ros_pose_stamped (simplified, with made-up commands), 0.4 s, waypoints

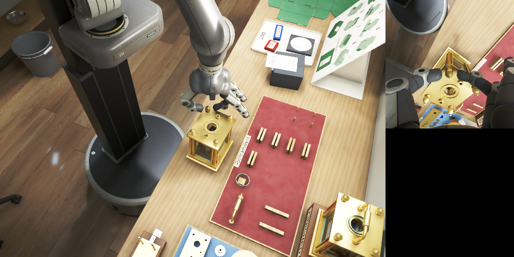R 452 42 150, 0 0 -100, 69 72 0, 28, tips 0 -27 158, 30 113 166, 0 24 160, -30 110 168. Base. Camera 799 -410 885, -38 41 -83, 75 66 -1
pose: {position: {x: 0.4522, y: 0.0416, z: 0.1501}, orientation: {x: 0.371, y: 0.929, z: -0.001, w: 0.001}}
gripper: {position: 0.0281}
thumb: {thumb_x: 0.0000, thumb_y: -0.0271, thumb_z: 0.1579}
index: {index_x: 0.0303, index_y: 0.1134, index_z: 0.1663}
middle: {middle_x: 0.0000, middle_y: 0.0243, middle_z: 0.1601}
ring: {ring_x: -0.0303, ring_y: 0.1105, ring_z: 0.1680}
base: {forward: 0.0000, left: 0.0000, turn_left: 0.000}

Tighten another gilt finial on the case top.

pose: {position: {x: 0.4524, y: 0.0417, z: 0.1520}, orientation: {x: 0.371, y: 0.929, z: -0.001, w: 0.001}}
gripper: {position: 0.0276}
thumb: {thumb_x: 0.0000, thumb_y: -0.0263, thumb_z: 0.1583}
index: {index_x: 0.0303, index_y: 0.1244, index_z: 0.1571}
middle: {middle_x: 0.0000, middle_y: 0.0245, middle_z: 0.1601}
ring: {ring_x: -0.0303, ring_y: 0.1244, ring_z: 0.1569}
base: {forward: -0.0001, left: 0.0000, turn_left: 0.000}
